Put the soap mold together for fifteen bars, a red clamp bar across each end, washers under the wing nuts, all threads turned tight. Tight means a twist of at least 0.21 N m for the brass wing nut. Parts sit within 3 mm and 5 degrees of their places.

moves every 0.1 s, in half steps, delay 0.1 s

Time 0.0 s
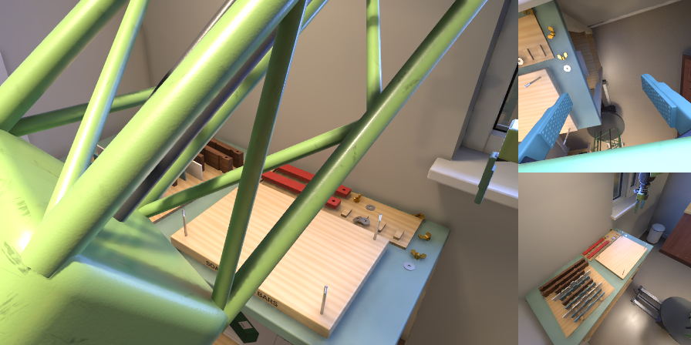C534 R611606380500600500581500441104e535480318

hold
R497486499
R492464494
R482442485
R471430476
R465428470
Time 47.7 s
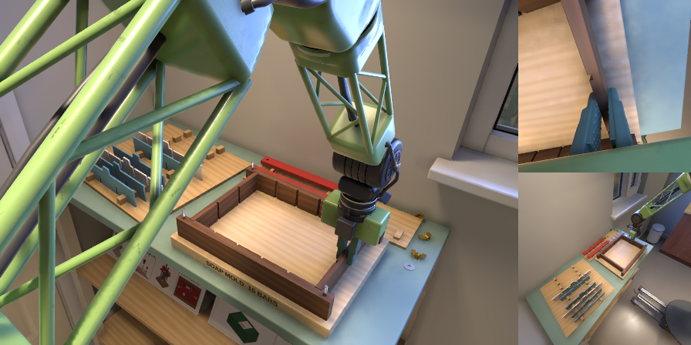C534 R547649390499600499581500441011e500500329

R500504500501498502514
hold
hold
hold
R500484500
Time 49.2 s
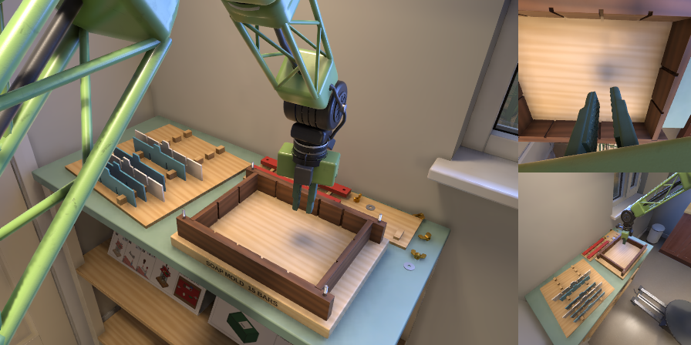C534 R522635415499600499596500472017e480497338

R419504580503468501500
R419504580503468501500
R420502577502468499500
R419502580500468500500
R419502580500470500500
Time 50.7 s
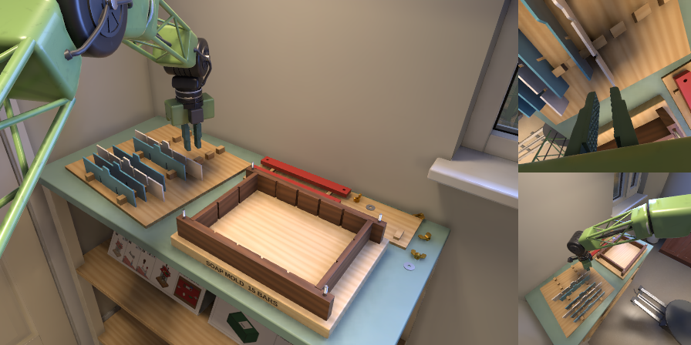C534 R456637479500600499582501557017e441529374

R421504579502470499500
R422508576502470499500
R437516563500476500500
R459522541500484500500
R480520521501492502500
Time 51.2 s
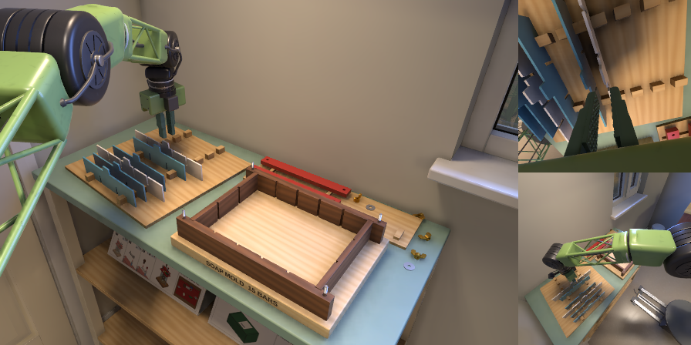C534 R439640496500600499567501575017e430549385

R492510507503496501500
hold
R500498500
hold
R500514500
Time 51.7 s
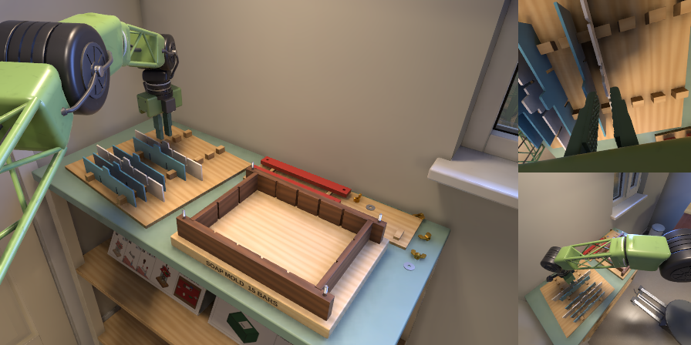C534 R438641497500600500565500576017e430550385

R499538503
R499552503
R501546502
R500526500
R500514500
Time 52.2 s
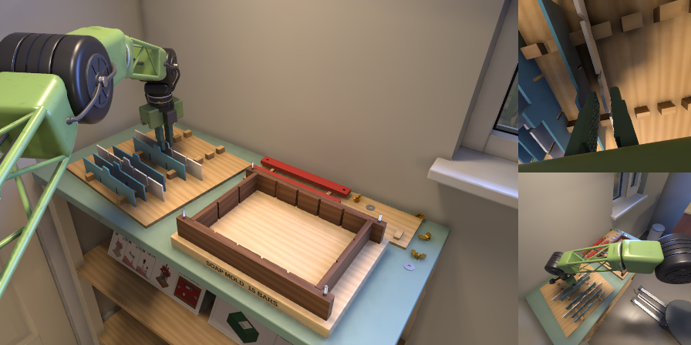C534 R438650497500600500565500576017e430555387

hold
hold
R500500500499500498483
R500500500
hold
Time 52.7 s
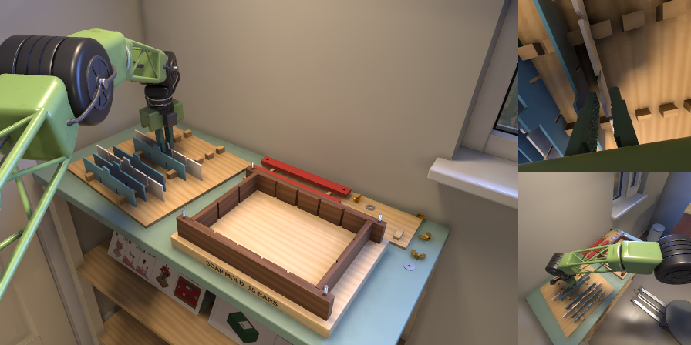C534 R437651497501600500565500576010e430556387

hold
hold
hold
hold
hold
R500476500
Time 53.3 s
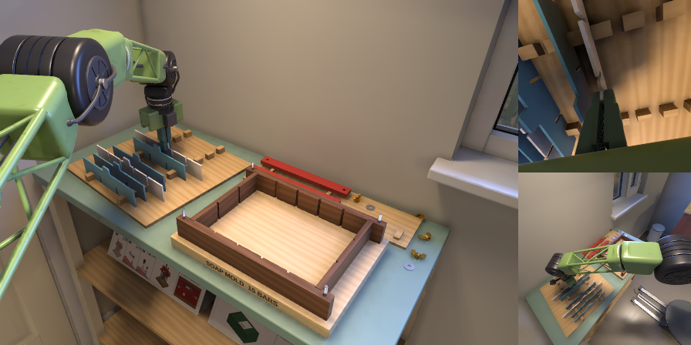C534 R437651497501600500565500576003e430556387

R502448499
R511422490
R524418477
R545430458500498500500
R563452443
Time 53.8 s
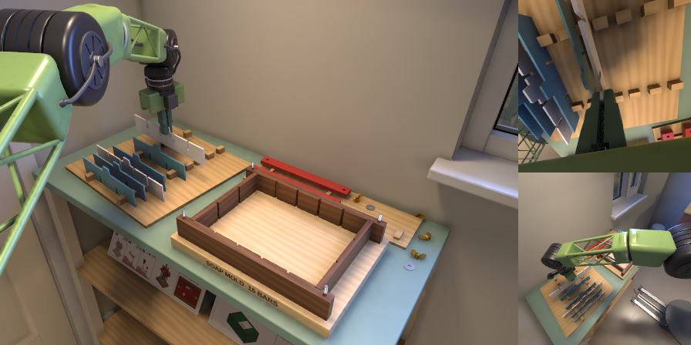C534 R442634493501600500565499576003e432541381

R577472432
R577484428498498501500
R579492426
R577496428500496500500
R577494428
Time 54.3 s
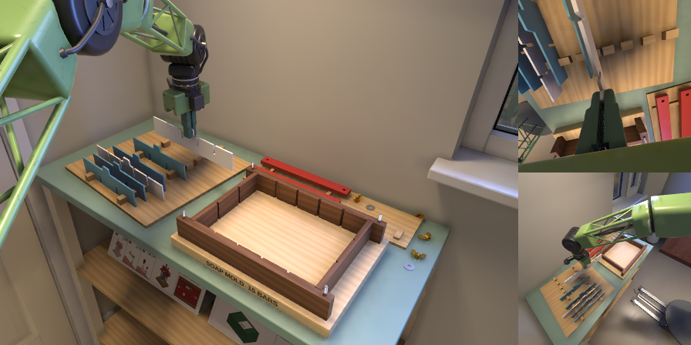C534 R463630474500600500563500577003e444521369

R579494427
R579496427498498501500
R579496427
R577496428498498501500
R577496426
